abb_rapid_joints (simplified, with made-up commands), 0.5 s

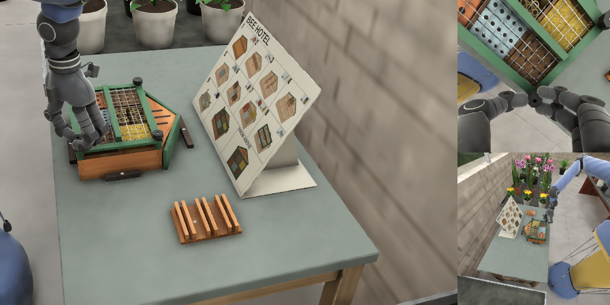R joints 87 82 -119 129 -66 -22 -167, 430 -497 101, 2 -4 -100, 51 -86 4, 10, tips 0 -19 158, 15 15 160, -15 13 160. Torso joints 908. Base. Camera 282 -1409 754, 40 69 -60, 89 -45 7
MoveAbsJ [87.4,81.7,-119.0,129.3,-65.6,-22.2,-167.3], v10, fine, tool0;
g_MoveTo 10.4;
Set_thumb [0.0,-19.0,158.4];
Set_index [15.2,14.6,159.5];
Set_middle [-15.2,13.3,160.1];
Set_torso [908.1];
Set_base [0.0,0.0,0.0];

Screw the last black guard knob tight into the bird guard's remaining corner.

MoveAbsJ [87.2,81.5,-119.0,129.1,-65.4,-22.3,-167.4], v10, fine, tool0;
g_MoveTo 0.0;
Set_thumb [0.0,-7.0,152.4];
Set_index [15.2,3.1,153.5];
Set_middle [-15.2,4.3,156.1];
